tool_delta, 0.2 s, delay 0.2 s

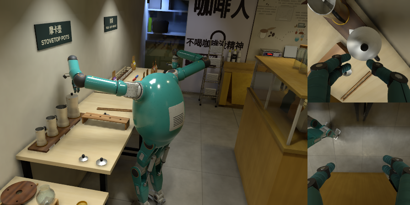R 225 626 2126, 1 100 -1, 11 0 99, 100, tips 0 -60 145, 12 58 146, -12 58 147. L -575 645 1699, 2 100 -4, -55 4 84, 31, tips 0 25 146, 12 -24 147, -12 -23 147. Base. Camera 1734, 2 39 92, 100 -5 0

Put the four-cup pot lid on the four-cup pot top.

R500500500500500500501t500499500i500500500m500500500 L414465536499500500502t500501500i500499500m500499500
